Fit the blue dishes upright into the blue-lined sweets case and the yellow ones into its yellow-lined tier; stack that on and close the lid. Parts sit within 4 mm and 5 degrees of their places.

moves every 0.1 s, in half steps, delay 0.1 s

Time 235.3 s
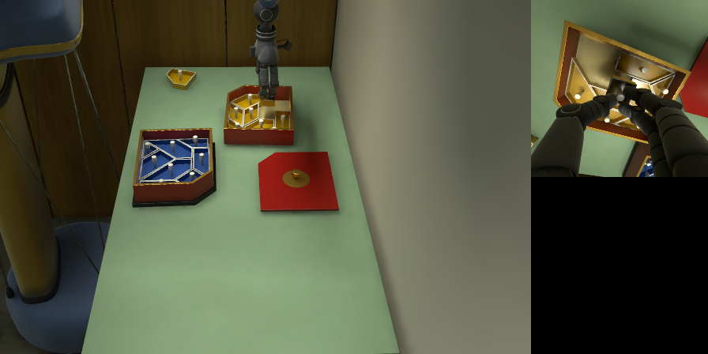C539 R505760683501600496528496404003t500486677i515515679m485509677e499629589

hold
hold
hold
R496496500
hold
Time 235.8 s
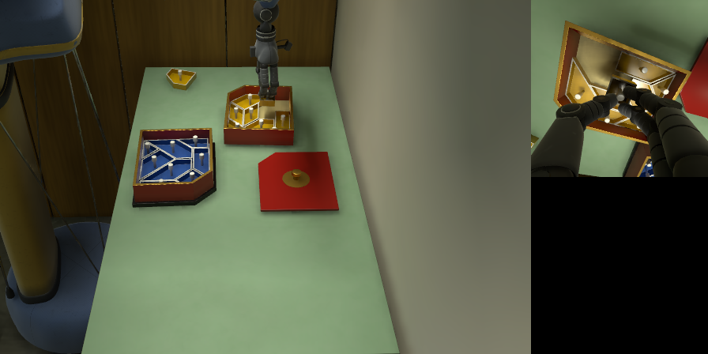C539 R505760683501600497528496404003t500486677i515515679m485509677e499629589

hold
hold
R498518501
R497536499503500501500
R497546499
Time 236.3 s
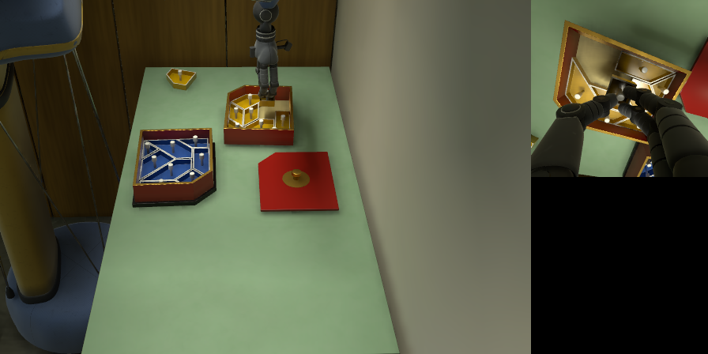C539 R505761683501600497527496404003t500486677i515515679m485509677e499630589

R499540498503500501500
R498524501
hold
hold
R497496502
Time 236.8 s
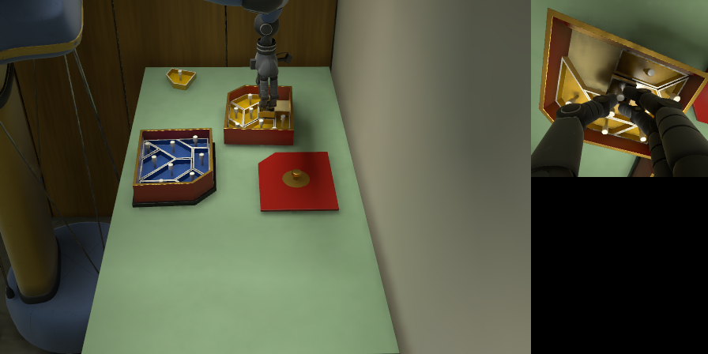C539 R505770683500600498527498404003t500486677i515515679m485509677e498636588

Rt500502499i500493497
R498502501
R498508501
R497518502
R498524501
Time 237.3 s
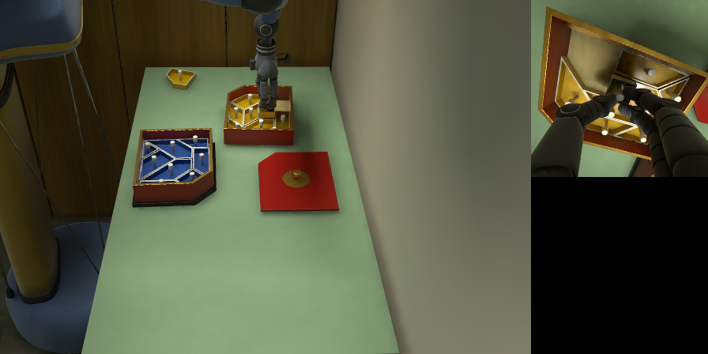C539 R505771683500600498527498404004t500485677i515514679m485509677e498636588

R499522498
R499514498502500499500
R497506499
R497502499
R498500501500500500500
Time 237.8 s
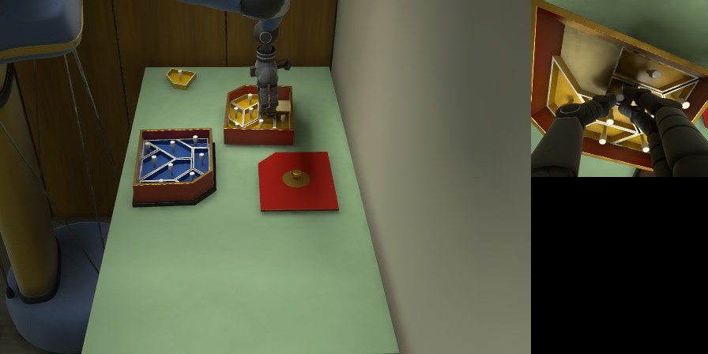C539 R505776682500600499528499404004t500485677i515514679m485509677e498640588

hold
hold
hold
Rt500502499i500497499
Rt500499500i500499500
Rt500498500i500502500m500502500
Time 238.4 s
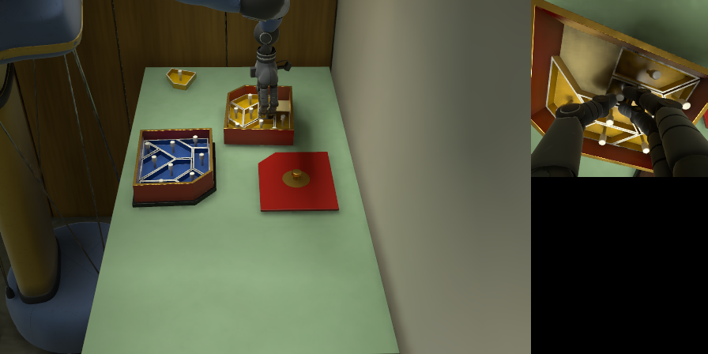C539 R505776682500600499528499404004t500485677i515514679m485509677e498640588

Rt500497500i500503500m500503500
Rt500496500i500504500m500505500
hold
Rt500499500i500501500m500505501
hold
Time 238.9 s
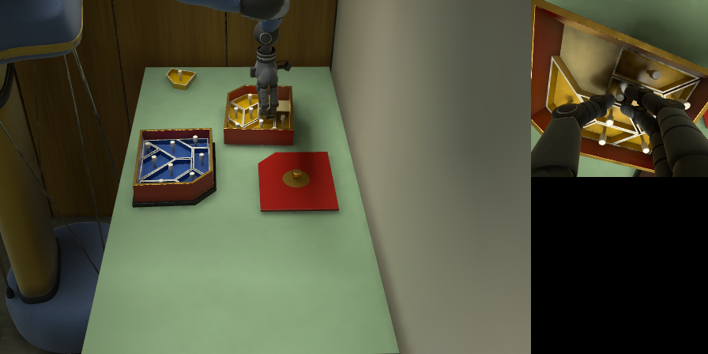C539 R505776682500600499528499404012t500481677i515518679m485513677e498640588

Ri500499499
Rm500502500
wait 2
R497490502
R497478502
R497450502
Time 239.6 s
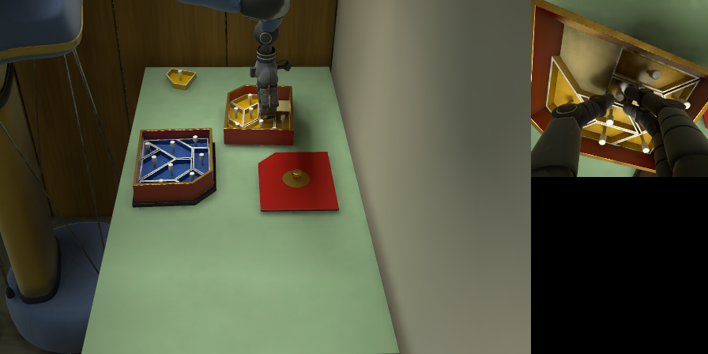C539 R505776682500600499528499404014t500481677i515517678m485517678e498640588

R488428508
R457438532
R422464559498498501500e508490554
R400486578e509504577
R396494583
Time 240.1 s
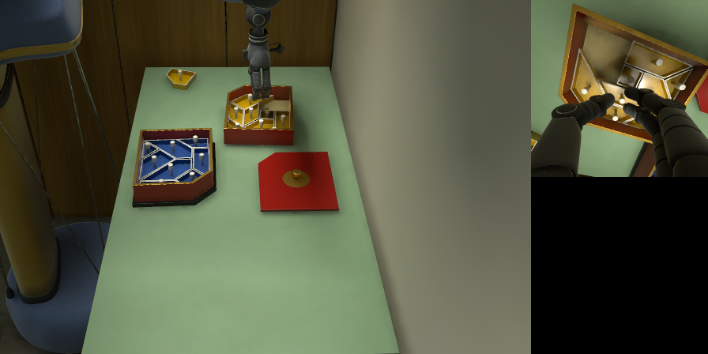C539 R496763689500600500528499404014t500481677i515517678m485517678e499633592

R392500580500498500500
R394500579
R391500579501498502500e498492605
R394500579e494480617
R393498582500496500500
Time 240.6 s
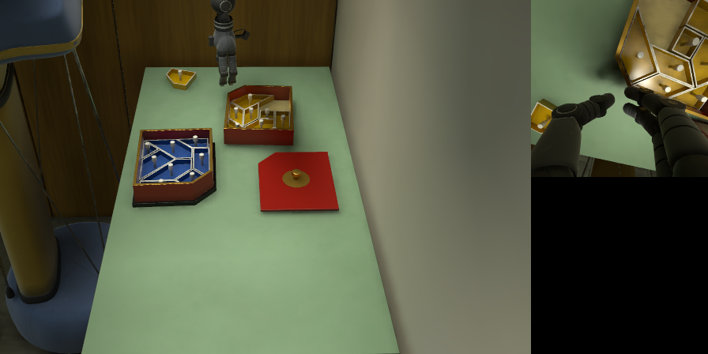C539 R469763710500600499529499404014t500481677i515517678m485517678e500636617

R394500579
R394498579
R392500580501498502500
R394500579
R398500579500498500500e462514607
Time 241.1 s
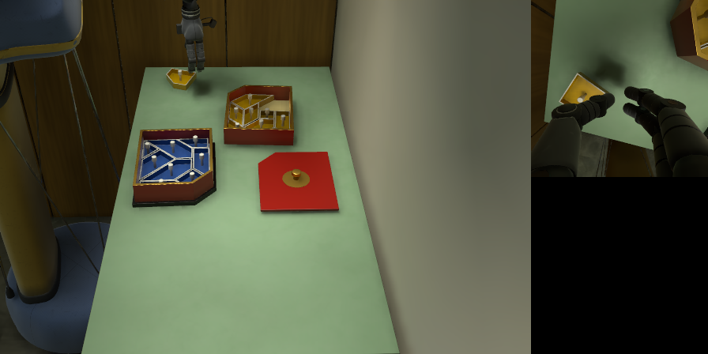C539 R440764731500600500532500405014t500481677i515517678m485517678e494639647

R416498565e464478601
R441498545502498499500e473466574
R471498521e487484532
R490498504e498500504
Re503500493
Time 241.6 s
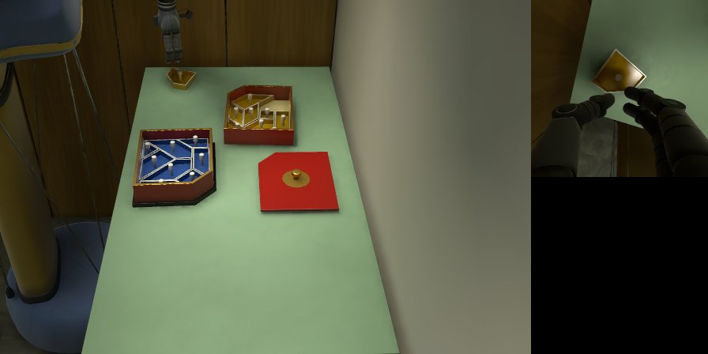C539 R421764746501600500533500406014t500481677i515517678m485517678e485636670

hold
R501500502
R504508507
R512518511
R517538513500502500500
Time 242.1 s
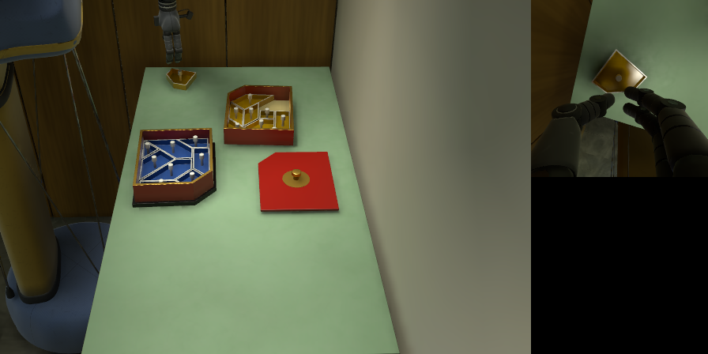C539 R422765746500600500533500406014t500481677i515517678m485517678e485636670

R517554513
R510554508500502500500
R502546503
R498530501
R497516499
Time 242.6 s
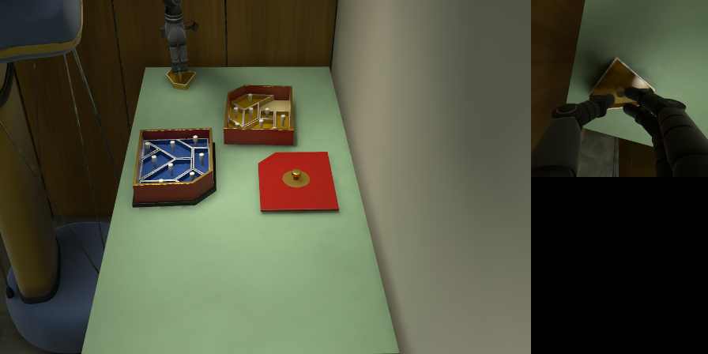C539 R426777748500600500532500405014t500481677i515517678m485517678e484645671

hold
hold
hold
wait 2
R497500499
hold
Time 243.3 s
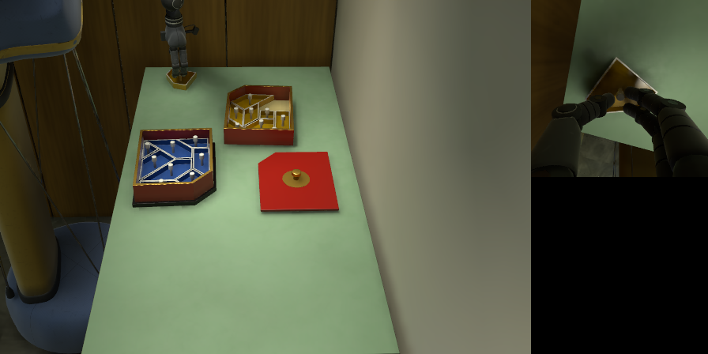C539 R426779748500600500532500405014t500481677i515517678m485517678e483646670

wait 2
Rt500506499i500495500m500495500
hold
Rt500506500i500495500m500495500
Rt500499500i500500499m500495500
Rt500499500m500495500
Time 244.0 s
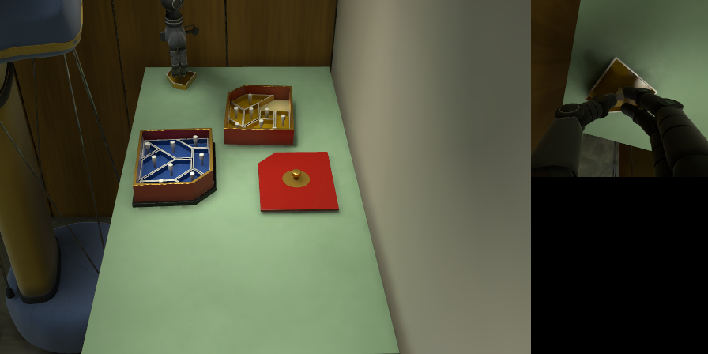C539 R426779748500600500532500405006t500485677i515515679m485513678e483646670

Ri500500499m500495500
Rt500505499i500496499m500500499
Rt500506498m500500499
hold
Rt500503499i500495499
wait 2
R500494500
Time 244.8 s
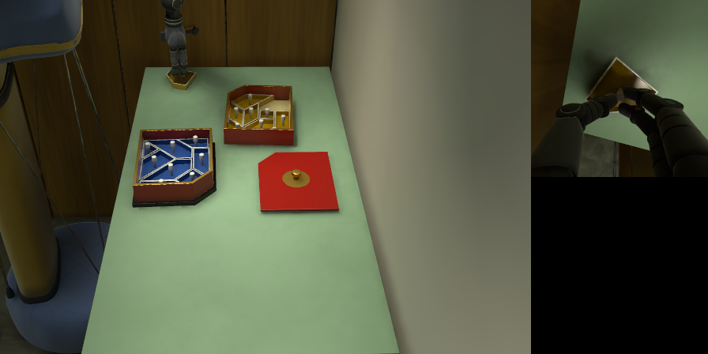C539 R426780748500600500532500405003t500486677i515515678m485508677e483646670

R500488500
R498466501
R497442499
R497424499
R497422499
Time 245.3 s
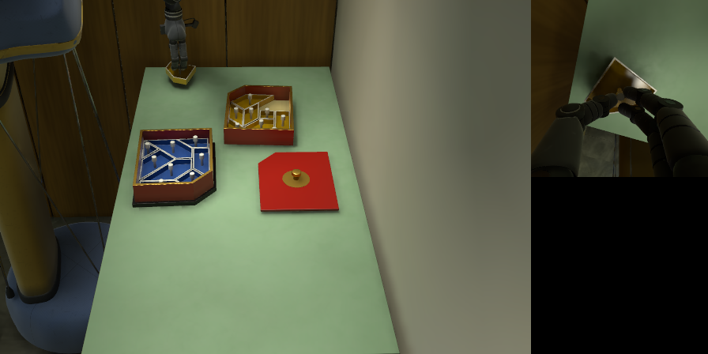C539 R426771748500600500532500405004t500486677i515515679m485508677e484642670

R497438502
R498458501
R498478501
hold
hold
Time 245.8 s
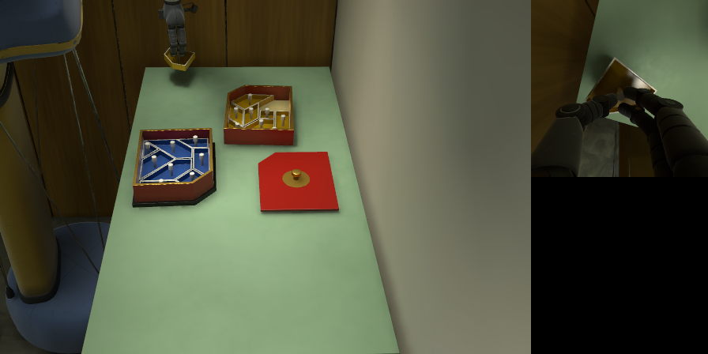C539 R426759748500600500532500405003t500486677i515515679m485508677e486633669

R523498488500510500500
R551498472498522501500
R581498453498536501500
R603498442498546501500
R613496435498550501500
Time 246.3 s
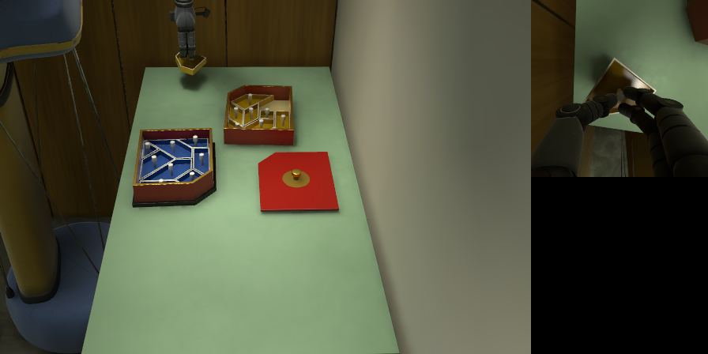C539 R439759741499600499513499401003t500486677i515515679m485508677e490633659

R614496437497550499500e530494398
R614498437497550499500e524490404
R613498440497550499500
R612496441497550499500
R612496441496550498500
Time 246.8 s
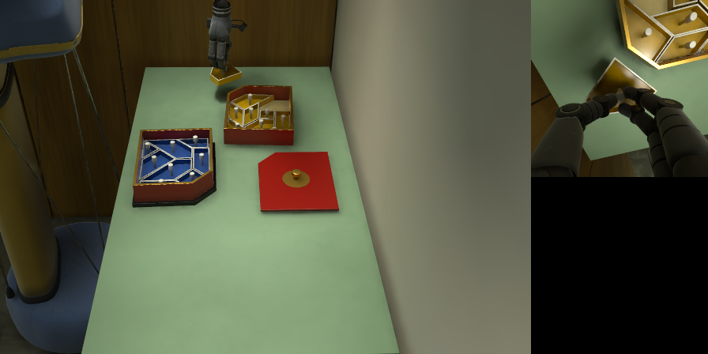C539 R470759724498600498466497406003t500486677i515515679m485508677e498632632

R612498438496550498500
R611498439497550499500
R612498438497550499500
R609496440496548498500
R590496452496540498500
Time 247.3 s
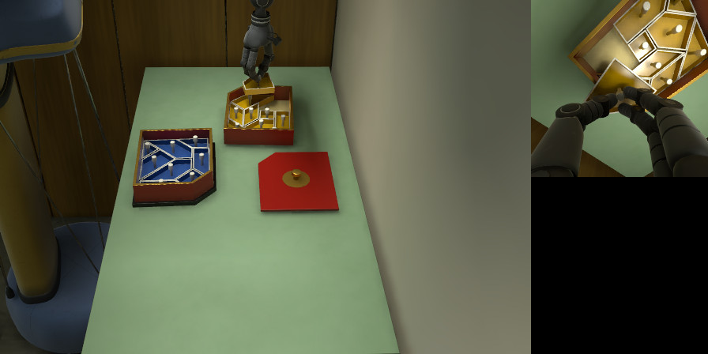C539 R501760707496600497427495431003t500486677i515515679m485508677e500632612

R562496468498528497500
R531498482498514497500
R508496495499504498500
hold
hold
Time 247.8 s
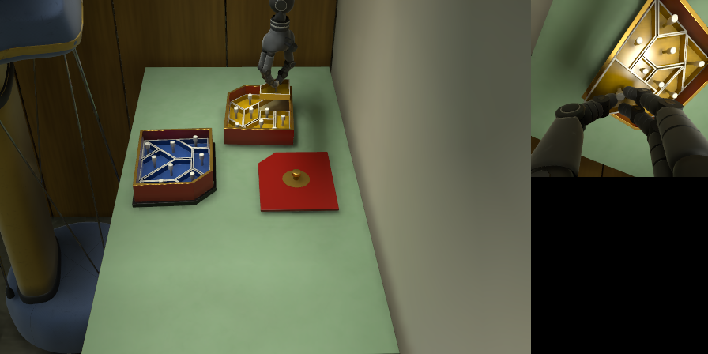C539 R514759701496600496416495445003t500486677i515515679m485508677e500633606

hold
hold
R495506503
R494518506
R495530508502500499500e498522508
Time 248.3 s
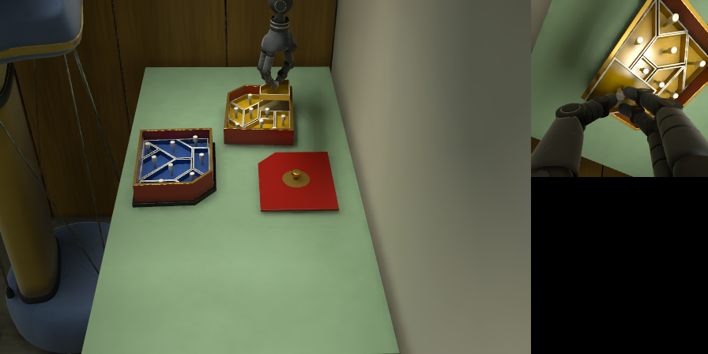C539 R513761701496600496416495445003t500486677i515515679m485508677e500633606

R500536507e499520513
R500534504
R500522504500500500500
R499510503
hold
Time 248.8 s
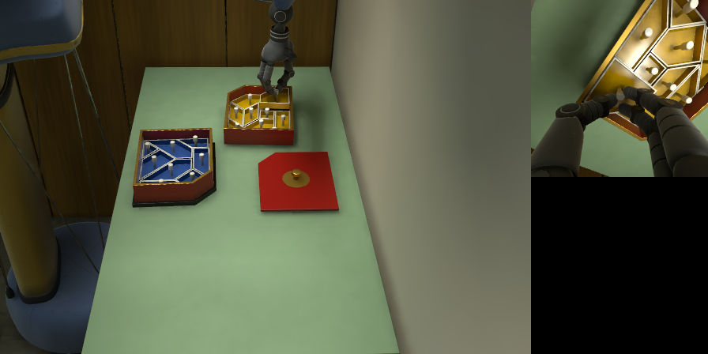C539 R514769702496600497416495445003t500486677i515515679m485508677e500637608

hold
hold
hold
R499498503499500498500
R499500503498500497500
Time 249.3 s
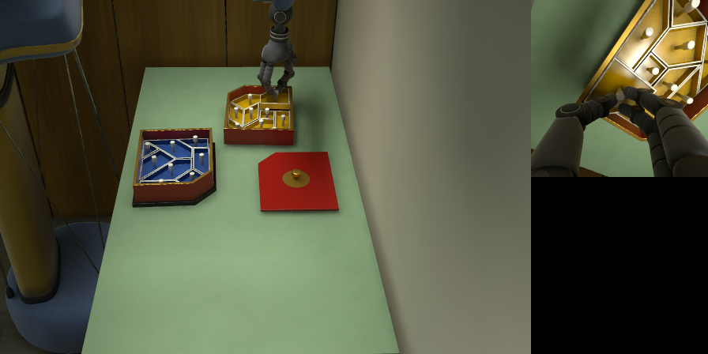C539 R514769702497600497416495445003t500486677i515515679m485508677e500638608

R497504502
R497508502
R497514502
R496518500
R496520500
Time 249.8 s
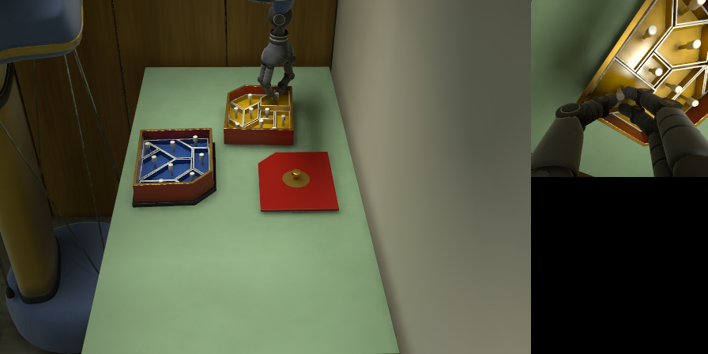C539 R514772702498600496416496445003t500486677i515515679m485508677e499639610

R498516501
R498510501
hold
R497498502
hold
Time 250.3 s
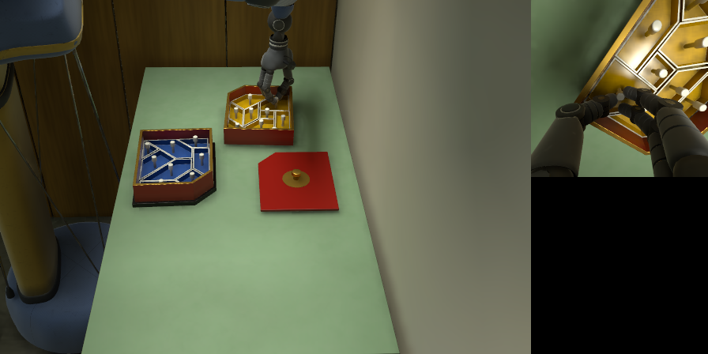C539 R514776702498600496416496445003t500486677i515515679m485508677e499642610

hold
hold
R498498501t500501500i500497499
Rt500501500i500499500
Rt500499500i500502500m500502500
Rt500497500i500503500m500503500
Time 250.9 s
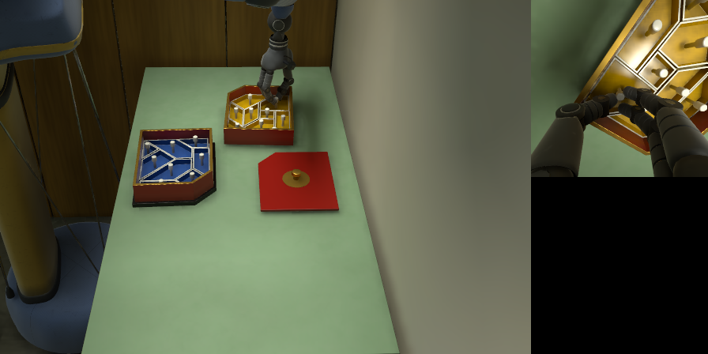C539 R514776702498600496416496445004t500485677i515515679m485508677e499642610

Rt500496500i500504500m500505500
hold
Ri500500499m500505501
hold
Rm500503501
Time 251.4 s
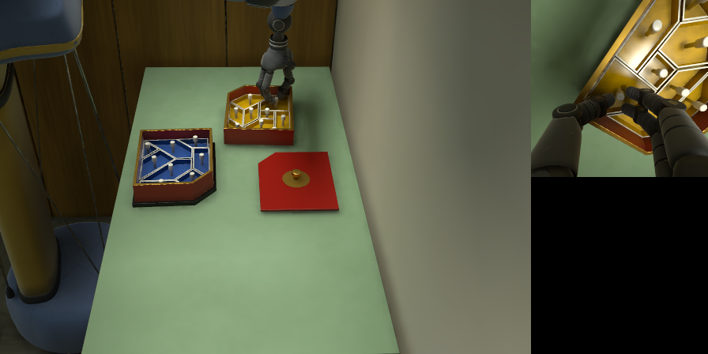C539 R514776702498600496416496445013t500481677i515518678m485514678e499642610

Rt500500499
hold
Rm500501500
hold
R498494501
R498486501
R498468501
R498442501
R498432501
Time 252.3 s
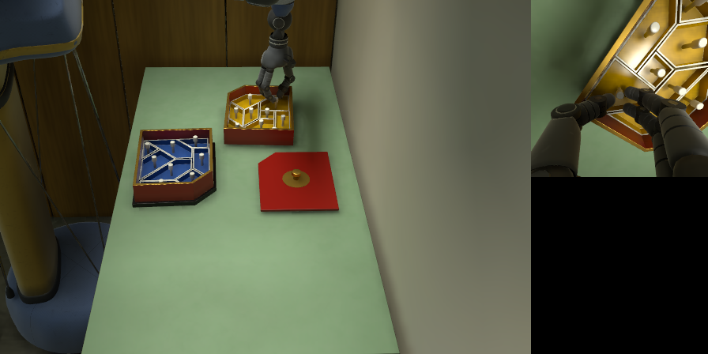C539 R514774702498600496416496445014t500481676i515518678m485517678e499640610

R496440500
R497460499
R498480501
hold
hold
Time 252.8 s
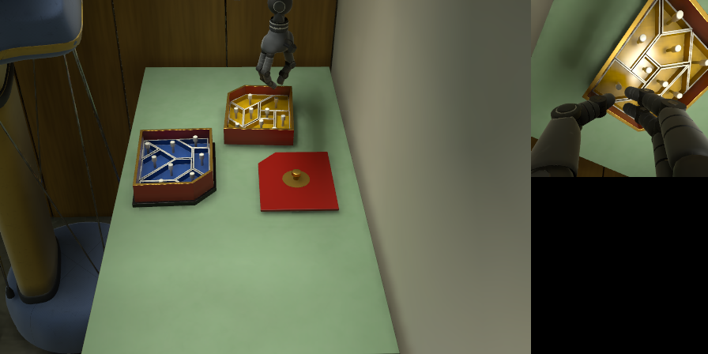C539 R514761702498600496416496445014t500481676i515518678m485517678e500633607

hold
R497496502
B495503500
B487510500
B477518500
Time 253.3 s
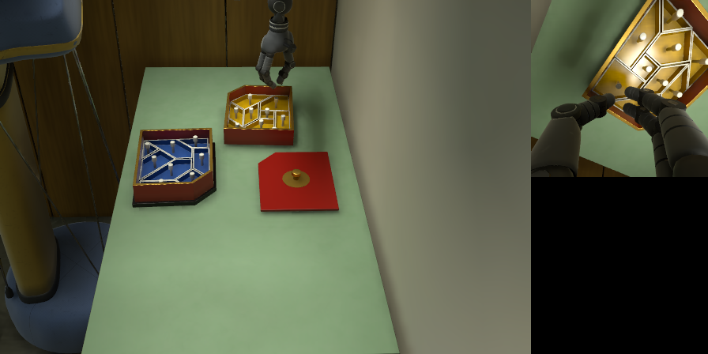C539 R513762703498600496416496445014t500481676i515518678m485517678e499633608

B468525500
B461530500
B455535500
B451538500
B448540500
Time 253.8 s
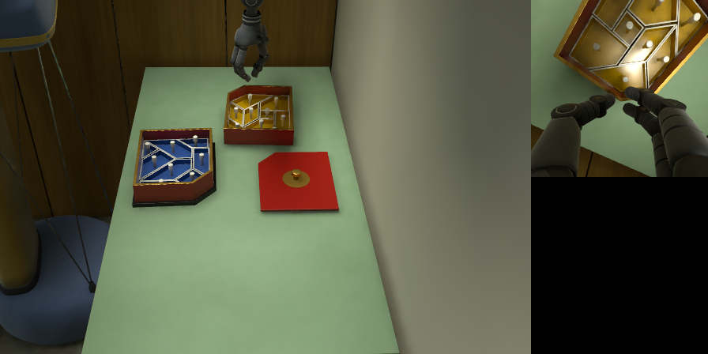C539 R489761713498600496416496445014t500481676i515518678m485517678e479633617

B448540500
B449540500
B453536500
B459532500
B465527500
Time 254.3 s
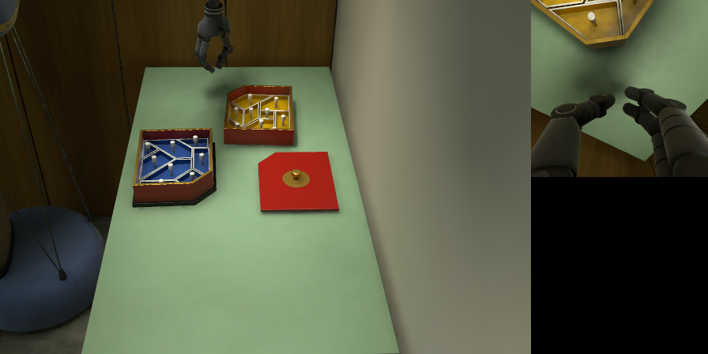C539 R459761727498600496416496445014t500481676i515518678m485517678e448633631

R502500499 B473520500
B483513500
hold
hold
hold
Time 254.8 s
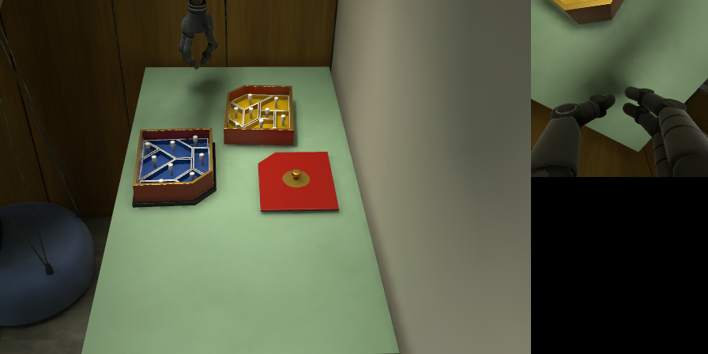C539 R448761732498600496416496445014t500481676i515518678m485517678e434633637

hold
hold
hold
hold
hold
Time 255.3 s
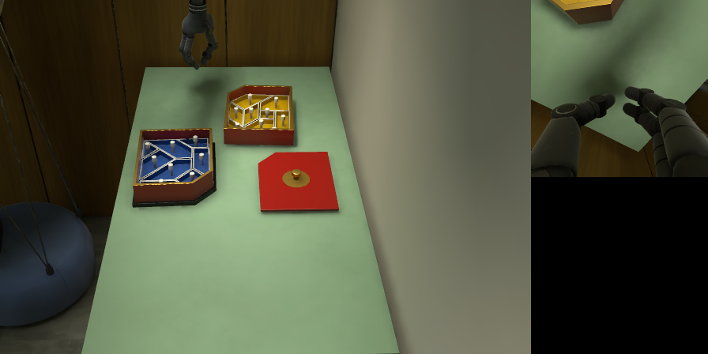C539 R448761732498600496416496445014t500481676i515518678m485517678e434633637

hold
R515498490500504500500t500494500i500506500m500507500
R535496477500508500500
R561494461502514499500m500505500
R580494451501518497500
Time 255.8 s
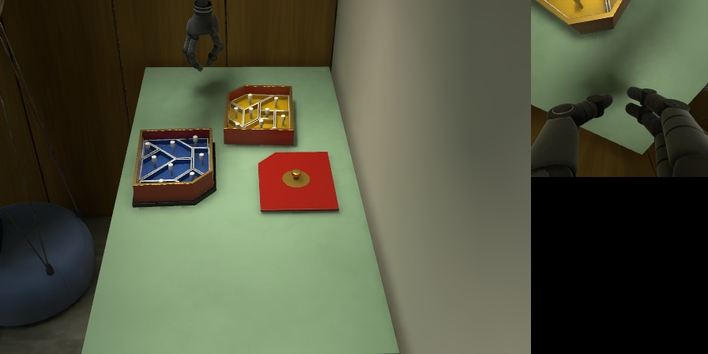C539 R453761728498600496414496449024t500476676i515522678m485523678e434633635

R588496444501520497500
R589496446501520497500
R591496445501518497500
R589494446501518497500
R588494444501520497500
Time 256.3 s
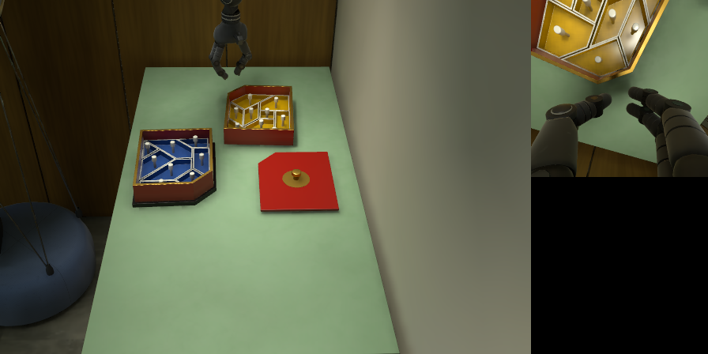C539 R478761713498600497406497465025t500475676i515524678m485523678e434633627

R588494444501520497500
R589496443501520497500e500504504
R591496445501520497500e500502514
R589494446501520497500
R591492445501520497500
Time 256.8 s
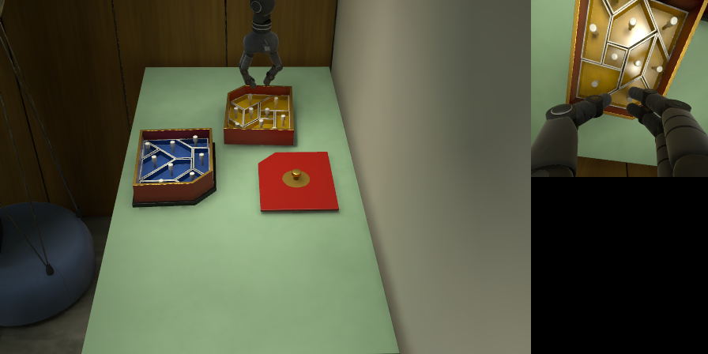C539 R503760698498600499402498483025t500475676i515524678m485523678e434633626

R589496446501518497500
R585496448501518497500
R568496457500516496500
R546496471500510496500
R522494486
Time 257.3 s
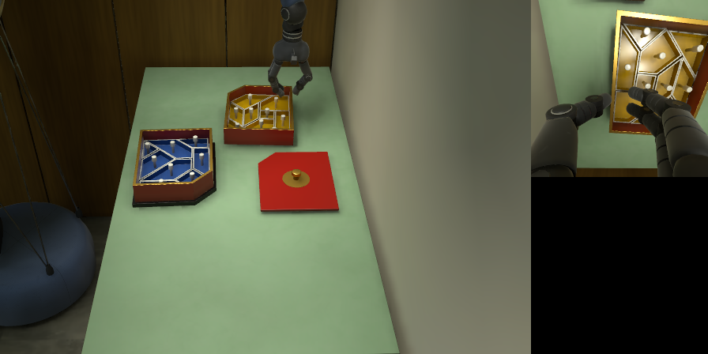C539 R525760685499600500400499499026t500475676i515524678m485523678e434636635

R503494498499502498500
R496496500
hold
hold
hold
R495496503
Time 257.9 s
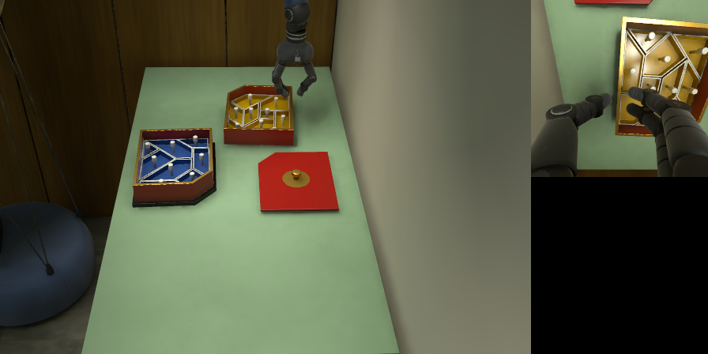C539 R527759683500600500400500500026t500475676i515524678m485523678e434637637

R493496504
hold
hold
hold
R494508494
R492520491
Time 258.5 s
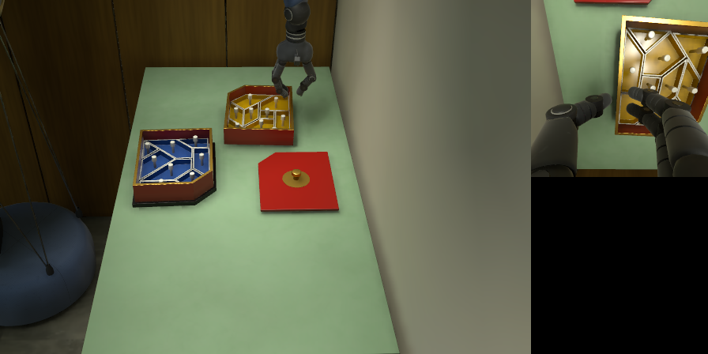C539 R527759684500600500400500500026t500475676i515524678m485523678e434637637

R495538492
R495548496502502499500
R493554500
R496546500499500498500
R495532503
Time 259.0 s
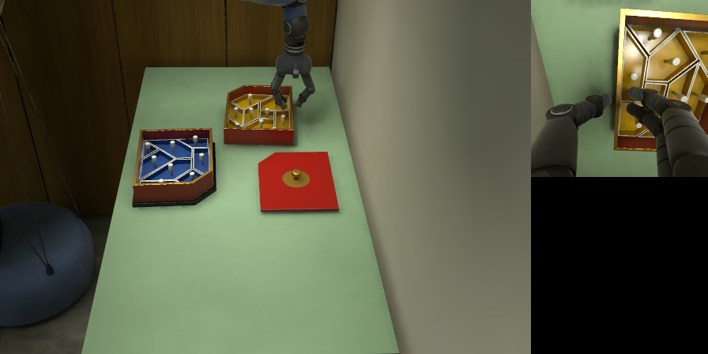C539 R526770682500600501400500501026t500475676i515524678m485523678e433644639

R496516500
hold
hold
hold
hold
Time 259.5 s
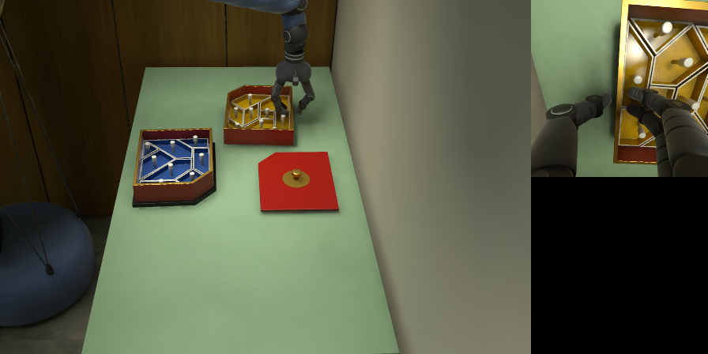C539 R526775682500600500400500501026t500475676i515524678m485523678e432647642

hold
R494496502
R493496500
R493496500
hold
hold
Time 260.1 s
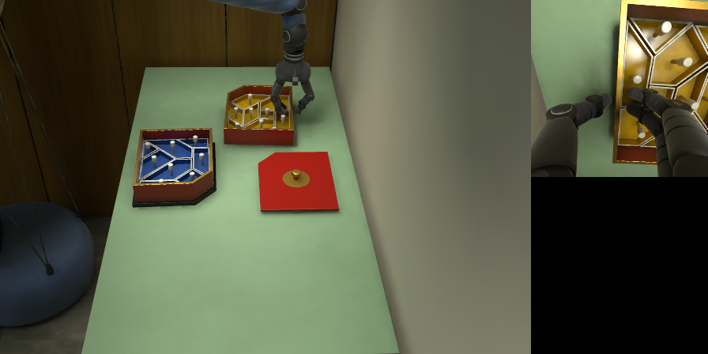C539 R526775682500600500400500501026t500475676i515524678m485523678e432647641

Rt500503500i500496500m500496500
Rt500504500i500495500m500495500
Rt500504500m500495500
Rt500504500i500495500m500495500
Rt500504500i500495500m500495500
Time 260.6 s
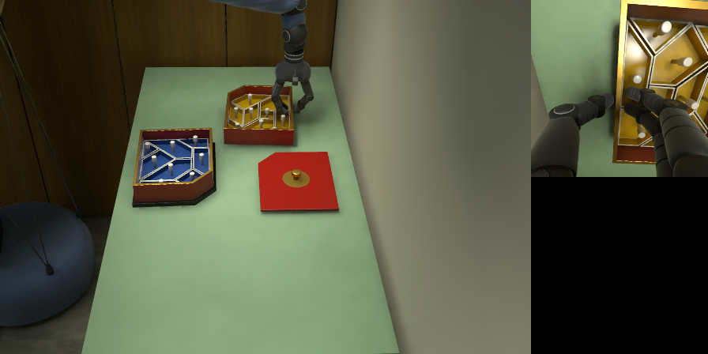C539 R526775682500600500400500501017t500479676i515519678m485518678e432647641

Rt500504500i500495500m500495500
Rt500504500i500495500m500495500
Rt500499500i500495500m500494500
Rt500499500i500495500m500494500
Ri500495500m500499500
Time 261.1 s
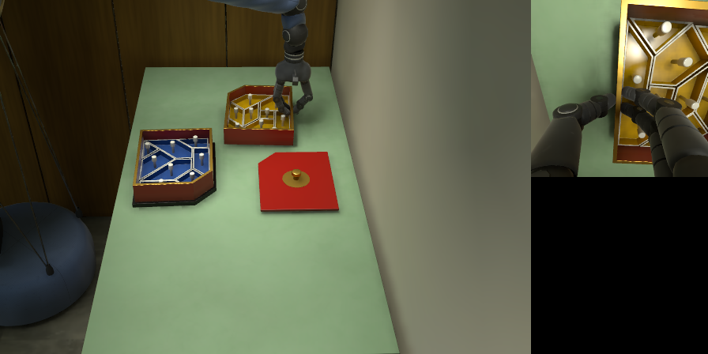C539 R526775682500600500400500501007t500482677i515511678m485511679e432647641

Rt500505499i500496499m500495498
Rt500517493i500489494m500487493
Rt500527486i500480489m500478489
Rt500529484i500478488m500476488
Ri500478489m500476488
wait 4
R496492500
hold
hold
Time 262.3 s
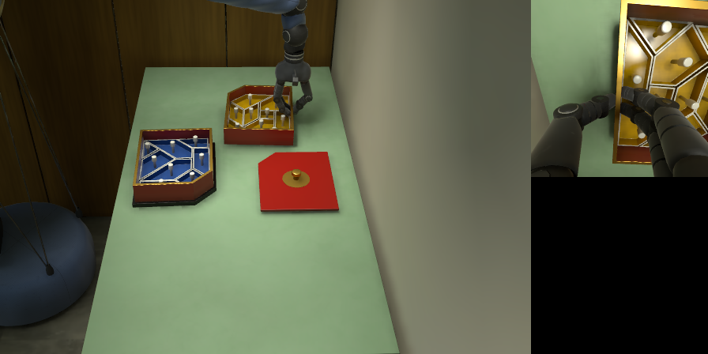C539 R526776682500600500400500501002t500485675i515509677m485509678e432647642

R494492499500514500500
R495492496500530500500
R493492493499548498500
R490492492499560498500
R488492489500566500500i500482490m500473486
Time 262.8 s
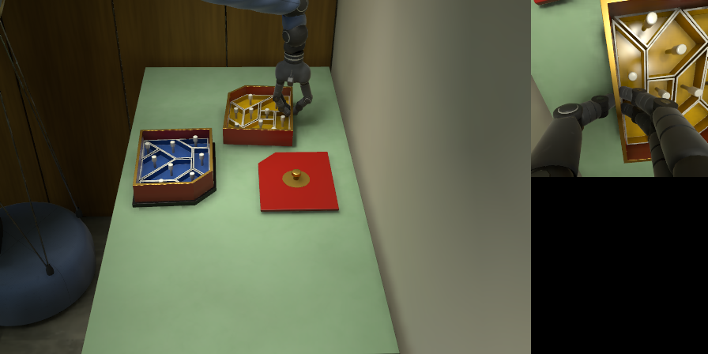C539 R526776681500600500403500526002t500485676i515506677m485512679e432649640

R487492487500568500500i500484492m500470485
R480492480499570498500i500487493m500467484
R472492475499570498500
R464492473500570500500
R460492478500570500500
